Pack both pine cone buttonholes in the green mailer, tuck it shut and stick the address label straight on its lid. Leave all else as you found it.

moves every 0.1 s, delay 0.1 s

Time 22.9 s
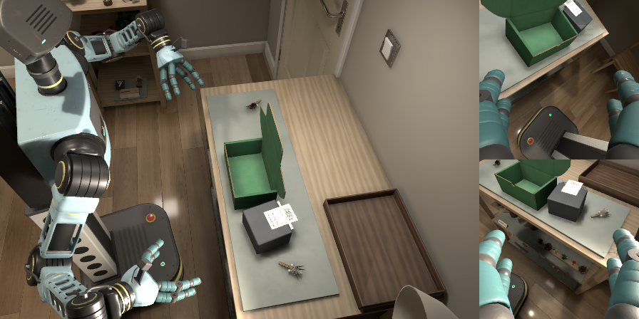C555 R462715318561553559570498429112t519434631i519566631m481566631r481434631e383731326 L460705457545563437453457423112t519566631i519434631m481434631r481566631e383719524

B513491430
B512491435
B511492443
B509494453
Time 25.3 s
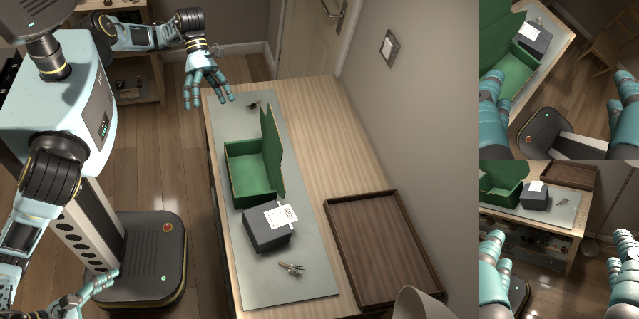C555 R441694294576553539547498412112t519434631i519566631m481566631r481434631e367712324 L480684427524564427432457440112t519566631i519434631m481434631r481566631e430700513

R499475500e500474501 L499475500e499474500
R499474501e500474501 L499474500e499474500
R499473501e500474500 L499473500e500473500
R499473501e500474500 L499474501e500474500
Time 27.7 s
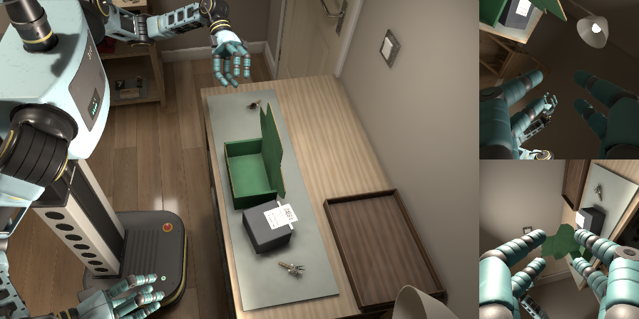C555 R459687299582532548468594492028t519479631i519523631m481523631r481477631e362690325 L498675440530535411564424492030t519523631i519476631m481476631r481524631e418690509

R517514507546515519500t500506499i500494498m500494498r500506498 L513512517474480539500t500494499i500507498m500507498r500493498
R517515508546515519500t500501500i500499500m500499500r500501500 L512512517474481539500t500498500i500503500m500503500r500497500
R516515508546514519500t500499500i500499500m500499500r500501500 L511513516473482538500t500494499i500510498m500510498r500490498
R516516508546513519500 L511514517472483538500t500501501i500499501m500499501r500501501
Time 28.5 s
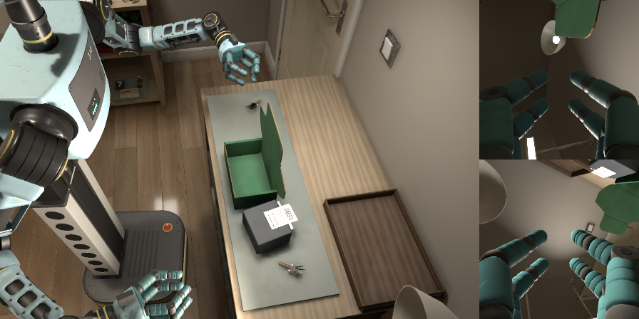C555 R472698304587516547450524583024t519480631i519520631m481520631r481480631e363690324 L507684451548510413585519549023t519519631i519481631m481481631r481519631e407696505

R518518510547510519500 L508516518467485535500e484507491
R519518511547510519500 L508516518467485534500e484506491
R519519511547509519500 L508517519466485533500
R520520512547509519500 L507517520464485532500
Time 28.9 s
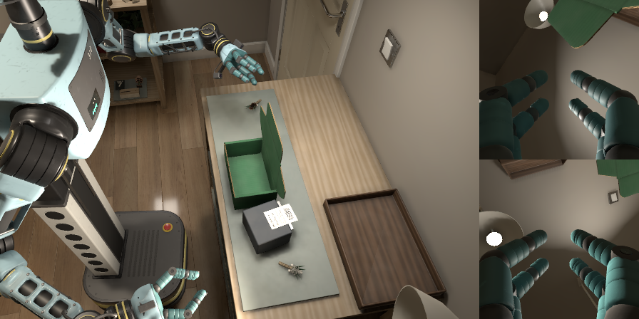C555 R479704308589509544462464585024t519480631i519520631m481520631r481480631e364690323 L511689458562500421557570544023t519520631i519480631m481480631r481520631e402699502

R521520512547508518500 L506518520463485531500
R521520513548508518500 L506519520462485530500
R522520513548508517500 L506520521462485529500
R523521513548509518500 L506521522461485527500
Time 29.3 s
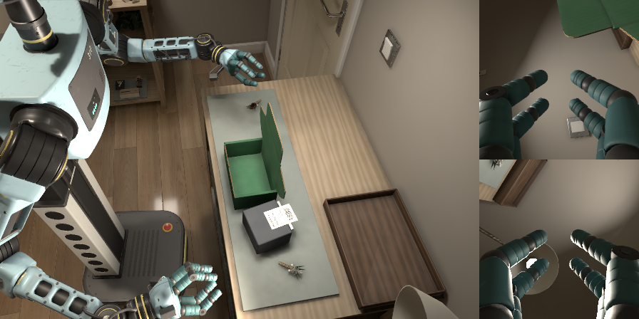C555 R486711312592505539482416552024t519480631i519520631m481520631r481480631e367692321 L514696465576494435519597513023t519520631i519480631m481480631r481520631e396700499

R525522514548509517500 L506522522460484526500
R526523514547509517500 L505523523460483525500
R528523514547510517500 L505525523460481523500
R529524514547511517500 L505526524459480522500
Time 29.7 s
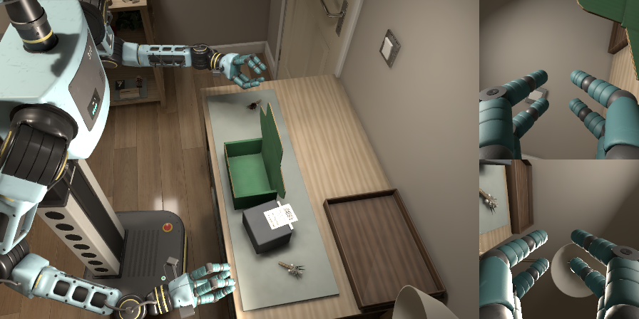C555 R496719316595503531504400498024t519480631i519520631m481520631r481480631e372694319 L516703474589493455490593466023t519520631i519480631m481480631r481520631e392701497

R531524514548512517500 L504528524459479521500
R533525513547513516500 L504530525459478520500
R536525512546515516500 L504533525460476519500
R538526511546517517500 L503535525461474519500
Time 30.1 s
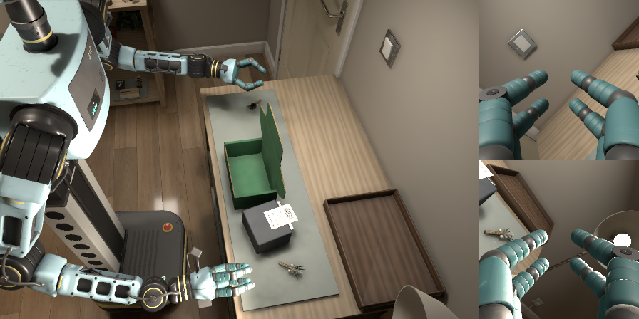C555 R507728321598507520518420442024t519480631i519520631m481520631r481480631e380698318 L518714483598501480484561423023t519520631i519480631m481480631r481520631e389701495

R540527509545520518500 L503536525463471518500e505504493
R541528507543522518500 L502538525464469518500e509506491
R541527505540525519500 L501540524467467518500e515508485
R541527505538527521500 L501541523469466519500e521510480
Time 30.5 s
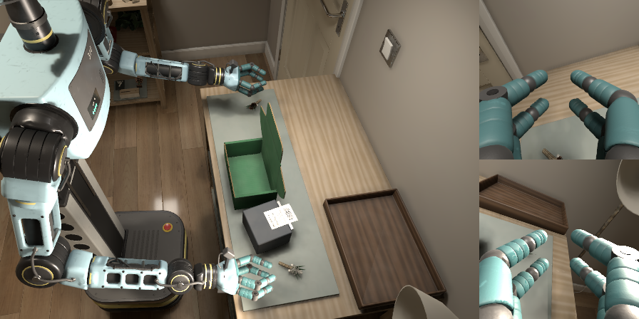C555 R521738323598521504511465407024t519480631i519520631m481520631r481480631e393703320 L520727493597521510506519402023t519520631i519480631m481480631r481520631e390703492

R538526506534529525500 L500541520472465521500
R533524509531530529500 L499538518474463523500
R524519516527528533500e556503531 L497533514478463526500
R514513524524524535500e557497530 L495527510482465528500
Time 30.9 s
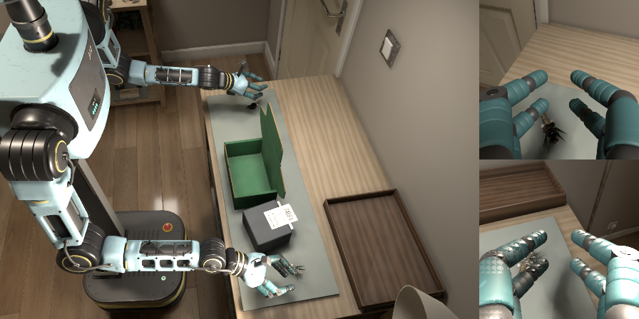C555 R534748325585551486481504402024t519480631i519520631m481520631r481480631e410707329 L519742501578551537546493412023t519520631i519480631m481480631r481520631e399707484

R504506527519518533500e550493524 L494518504486471526500
R498500527514511528500 L494509501490478522500
R496498518509506519500 L495502499495487514500
R496498509 L497498500498494507500
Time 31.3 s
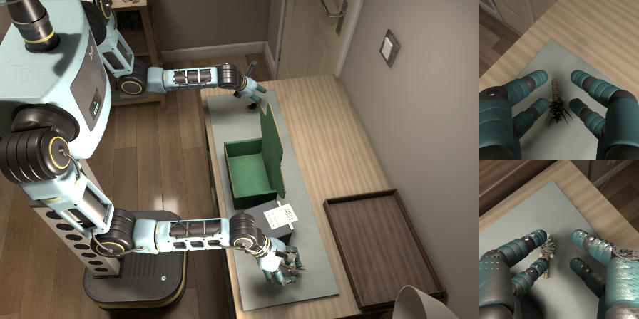C555 R536752334557581486458514410024t519480631i519520631m481520631r481480631e426706338 L517750503545576547574498433023t519520631i519480631m481480631r481520631e414708474

hold
hold
hold
hold
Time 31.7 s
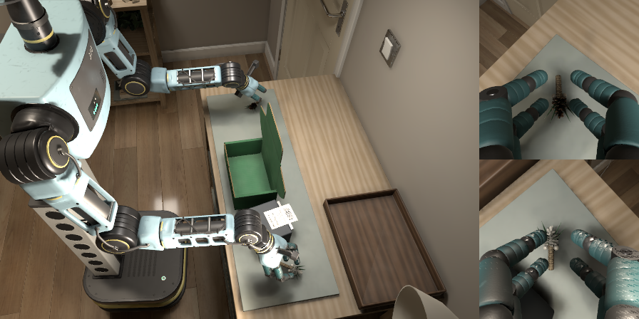C555 R535751335553584487456514411024t519480631i519520631m481520631r481480631e430705340 L516749503541578547576500435023t519520631i519480631m481480631r481520631e417707473

hold
R499499500
R498499500
hold
R498499500
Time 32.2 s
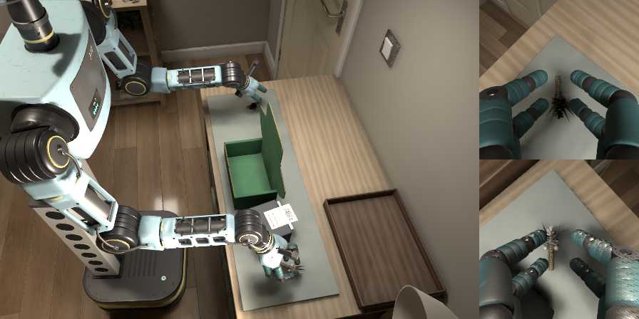C555 R535751335552584487456514411024t519480631i519520631m481520631r481480631e430705340 L517749503541578547576500435023t519520631i519480631m481480631r481520631e417707473

L499499500
hold
hold
R501507504500496497500 L502509504500498500500
R503515509500492494500 L506519509500496500500
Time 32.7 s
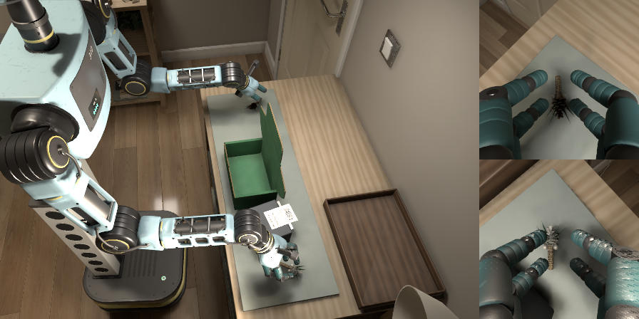C555 R535751335553584487456514411024t519480631i519520631m481520631r481480631e429705340 L517749503541578547576500435023t519520631i519480631m481480631r481520631e417707473

R504522512500490493500 L509527512500495500500
R505524511500490493500 L510529512500496500500
R505523507500493495500 L508528510500497500500
R505519503 L505523507
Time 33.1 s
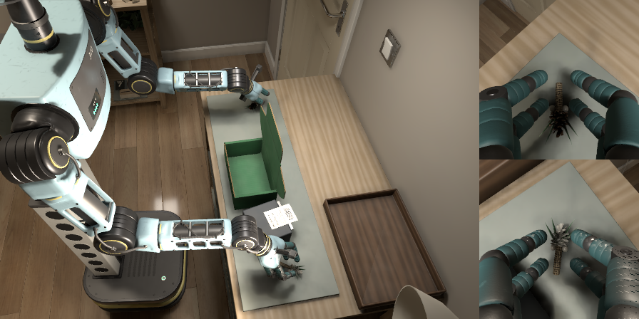C555 R537759339560580494468517407024t519480631i519520631m481520631r481480631e428705339 L520759507538578550579500439023t519520631i519480631m481480631r481520631e423705473

R503512501 L502514504
hold
hold
hold
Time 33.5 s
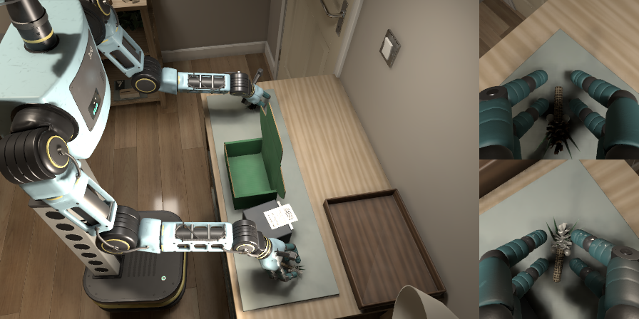C555 R538763340561579495470517406024t519480631i519520631m481520631r481480631e429705340 L521763508538578550580500440023t519520631i519480631m481480631r481520631e426704473

Rt500505500i500495500m500496500r500505500 Lt500494500i500505500m500505500r500495500
R499501500 L500499500
Rt500505500i500495500r500505500 Lt500494500i500505500
Rt500505500i500495500m500496500r500505500 Lt500494500i500505500m500505500r500494500
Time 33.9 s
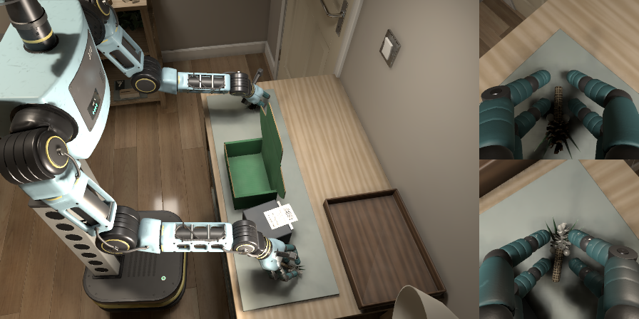C555 R538763339561579495470517406016t519484631i519517631m481519631r481483631e430705339 L521763508538578550580500440015t519515631i519484631m481483631r481518631e426704473

Rt500505500i500495500m500496500r500505500 Lt500494500i500505500m500505500r500495500
Rt500505500i500495500r500505500 Lt500494500i500505500m500505500r500495500
Rt500505500i500495500m500501500r500505500 Lt500494500i500505500m500505500r500495500
Rt500505500i500495500m500501500r500505500 Li500505500m500505500r500495500
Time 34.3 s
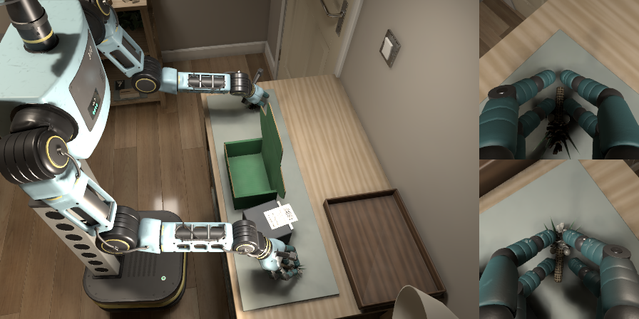C555 R538763339561579494470517406005t519490631i519511631m481518631r481489631e429705339 L521763508538578550580500440002t519508632i519489631m481488631r481513631e426704473

Rt500505500i500495500r500505500 Li500505500m500500499r500499500
Ri500495500r500505500 Lt500498499i500501500m500503499r500497499
Rt500502499i500496498m500495499r500504498 Lt500494497i500506497m500508497r500491496
Rt500504498i500494497m500493498r500504498 Lt500495498i500505497m500507498r500493497
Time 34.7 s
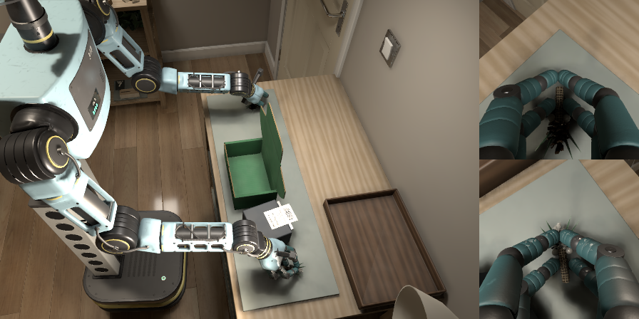C555 R538763339561579495470517406000t519494631i519507632m481519631r481494631e430705339 L521763508538578550580500440000t519505632i519491632m481489631r481512632e426704473

Rr500503498
Rm500494499
R499498501i500495498 L499497501
R499493501 L499491501
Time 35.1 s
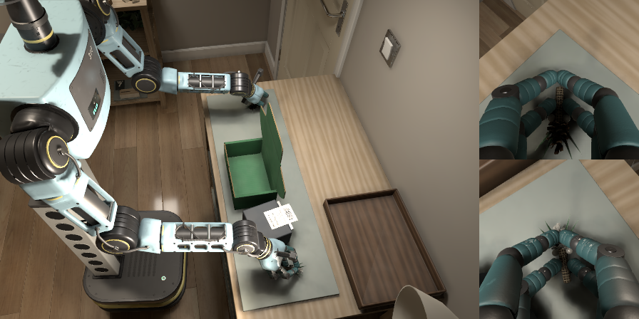C555 R539763339561579495470517406000t519494631i519507631m481517630r481496630e430705339 L521763508537578550580500440000t519504631i519491631m481489631r481511631e426704473

R499486500500498500500m500495499 L498487499500504500500t500497498i500504498e493502506
R499479500500494501500t500503499 L496486496500510500500t500498498e486504510
R497469501500487502500 L493486491499520500500e476505515
R494457504500478503500i500496498r500501500 L490485485499530500500e467505521
